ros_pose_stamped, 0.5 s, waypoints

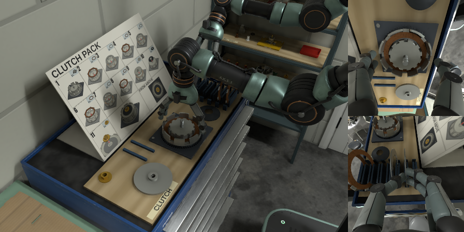R 617 -93 103, 9 70 -71, 99 -13 0, 0, tips 0 -7 145, 12 6 146, -12 7 146. L 569 193 70, 0 0 -100, -99 14 0, 124, tips 0 71 146, 12 -70 147, -12 -70 147. Base. Camera 302 886 757, 29 -69 -67, -92 -40 1
right_pose: {position: {x: 0.6172, y: -0.0930, z: 0.1034}, orientation: {x: -0.694, y: -0.610, z: -0.286, w: 0.252}}
right_gripper: {position: 0.0000}
right_thumb: {thumb_x: 0.0000, thumb_y: -0.0067, thumb_z: 0.1448}
right_index: {index_x: 0.0115, index_y: 0.0064, index_z: 0.1464}
right_middle: {middle_x: -0.0115, middle_y: 0.0068, middle_z: 0.1458}
left_pose: {position: {x: 0.5693, y: 0.1928, z: 0.0695}, orientation: {x: 0.657, y: -0.754, z: -0.002, w: 0.000}}
left_gripper: {position: 0.1241}
left_thumb: {thumb_x: 0.0000, thumb_y: 0.0711, thumb_z: 0.1455}
left_index: {index_x: 0.0115, index_y: -0.0700, index_z: 0.1469}
left_middle: {middle_x: -0.0115, middle_y: -0.0702, middle_z: 0.1468}
base: {forward: 0.0000, left: 0.0000, turn_left: 0.000}

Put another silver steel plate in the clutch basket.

right_pose: {position: {x: 0.6170, y: -0.0893, z: 0.1221}, orientation: {x: -0.687, y: -0.610, z: -0.295, w: 0.261}}
right_gripper: {position: 0.0001}
right_thumb: {thumb_x: 0.0000, thumb_y: 0.0123, thumb_z: 0.1339}
right_index: {index_x: 0.0115, index_y: -0.0090, index_z: 0.1389}
right_middle: {middle_x: -0.0115, middle_y: -0.0076, middle_z: 0.1387}
left_pose: {position: {x: 0.5694, y: 0.1925, z: 0.1164}, orientation: {x: 0.656, y: -0.754, z: 0.032, w: 0.007}}
left_thumb: {thumb_x: 0.0000, thumb_y: 0.0712, thumb_z: 0.1455}
left_index: {index_x: 0.0115, index_y: -0.0699, index_z: 0.1470}
left_middle: {middle_x: -0.0115, middle_y: -0.0693, middle_z: 0.1461}
base: {forward: -0.0001, left: 0.0002, turn_left: 0.000}
